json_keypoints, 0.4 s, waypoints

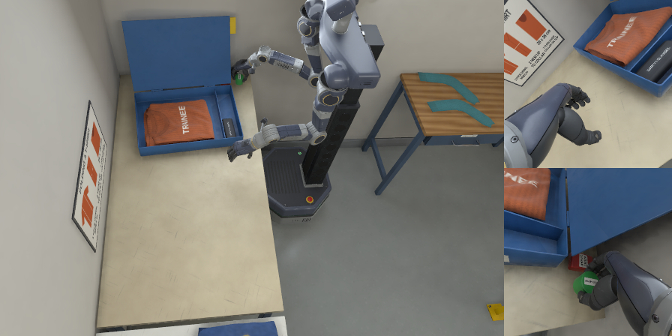R 380 -281 872, 0 0 -100, 90 -43 0, 38, tips 15 23 124, 21 75 126, 4 77 125, -12 71 122, -28 73 109. L 431 270 927, 0 0 -100, -98 17 0, 63, tips 15 -8 125, 21 -86 126, 4 -85 126, -13 -86 122, -28 -88 109. Base. Camera 643 1292 2462, -14 -52 -84, -99 11 10
{"right": {"points": [379.9, -280.8, 992.1, 353.4, -268.9, 872.1, 406.1, -293.9, 872.1], "thumb": [15.4, 22.9, 123.9], "index": [21.0, 75.2, 125.5], "middle": [3.9, 77.2, 125.3], "ring": [-12.3, 71.0, 121.9], "little": [-27.6, 72.8, 109.2]}, "left": {"points": [430.6, 269.2, 1047.1, 390.2, 276.7, 927.0, 471.7, 262.3, 927.2], "thumb": [15.1, -7.9, 124.7], "index": [20.8, -85.9, 126.0], "middle": [4.1, -85.3, 125.5], "ring": [-12.8, -86.2, 121.6], "little": [-27.5, -88.5, 109.1]}, "base": [0.0, 0.0, 0.000]}

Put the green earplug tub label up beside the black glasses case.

{"right": {"points": [382.2, -261.6, 1032.1, 364.4, -248.9, 912.1, 399.6, -274.1, 912.0], "thumb": [16.2, 39.9, 119.8], "index": [20.4, 63.4, 123.3], "middle": [4.2, 70.5, 123.9], "ring": [-12.3, 71.0, 121.8], "little": [-27.5, 73.0, 109.1]}, "left": {"points": [429.8, 269.3, 1046.6, 389.3, 276.8, 926.5, 470.9, 262.5, 926.7], "thumb": [15.2, -7.4, 124.7], "index": [20.7, -86.4, 125.8], "middle": [4.2, -85.9, 125.5], "ring": [-12.8, -86.4, 121.6], "little": [-27.4, -88.0, 109.1]}, "base": [0.3, 0.1, 0.000]}
